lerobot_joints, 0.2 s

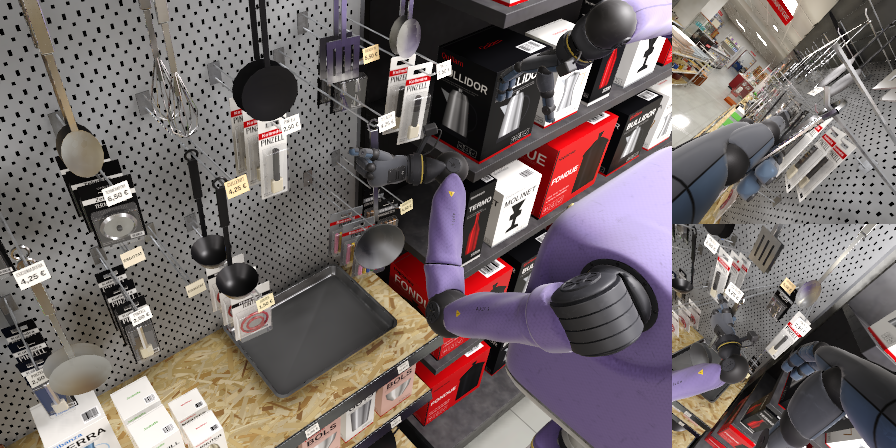R joints 137 4 -83 89 100 -98 85, 348 48 1709, 0 0 -100, 100 0 0, 83, tips 17 -11 104, 26 92 107, 7 92 107. L joints 44 7 -32 99 -59 -95 140, 582 260 1561, 97 25 -1, 25 -97 0, 0, tips 58 -82 68, 26 -20 52, 7 -20 52. Torso joints 734. Camera -182 889 2250, 59 -46 -66, -61 -79 0
{"right_j1.pos": 136.9, "right_j2.pos": 4.4, "right_j3.pos": -82.8, "right_j4.pos": 88.5, "right_j5.pos": 99.7, "right_j6.pos": -98.2, "right_j7.pos": 85.4, "right_grip.pos": 100, "right_thumb_x.pos": 16.7, "right_thumb_y.pos": -10.8, "right_thumb_z.pos": 104.2, "right_index_x.pos": 26.3, "right_index_y.pos": 91.7, "right_index_z.pos": 106.6, "right_middle_x.pos": 7.2, "right_middle_y.pos": 91.7, "right_middle_z.pos": 106.6, "left_j1.pos": 43.8, "left_j2.pos": 6.5, "left_j3.pos": -32.1, "left_j4.pos": 98.7, "left_j5.pos": -59.2, "left_j6.pos": -95.1, "left_j7.pos": 139.6, "left_grip.pos": 0, "left_thumb_x.pos": 58.5, "left_thumb_y.pos": -81.7, "left_thumb_z.pos": 67.5, "left_index_x.pos": 26.3, "left_index_y.pos": -20.0, "left_index_z.pos": 52.3, "left_middle_x.pos": 7.2, "left_middle_y.pos": -20.0, "left_middle_z.pos": 52.3, "t1.pos": 734.1}

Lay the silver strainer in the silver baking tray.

{"right_j1.pos": 136.9, "right_j2.pos": 4.5, "right_j3.pos": -82.8, "right_j4.pos": 88.6, "right_j5.pos": 99.7, "right_j6.pos": -98.2, "right_j7.pos": 85.4, "right_grip.pos": 100, "right_thumb_x.pos": 16.7, "right_thumb_y.pos": -10.8, "right_thumb_z.pos": 104.2, "right_index_x.pos": 26.3, "right_index_y.pos": 91.7, "right_index_z.pos": 106.6, "right_middle_x.pos": 7.2, "right_middle_y.pos": 91.7, "right_middle_z.pos": 106.6, "left_j1.pos": 43.1, "left_j2.pos": 6.8, "left_j3.pos": -32.0, "left_j4.pos": 101.4, "left_j5.pos": -59.6, "left_j6.pos": -96.1, "left_j7.pos": 138.0, "left_grip.pos": 0, "left_thumb_x.pos": 58.8, "left_thumb_y.pos": -81.4, "left_thumb_z.pos": 67.6, "left_index_x.pos": 26.3, "left_index_y.pos": -23.2, "left_index_z.pos": 50.8, "left_middle_x.pos": 7.2, "left_middle_y.pos": -22.0, "left_middle_z.pos": 46.4, "t1.pos": 734.1}
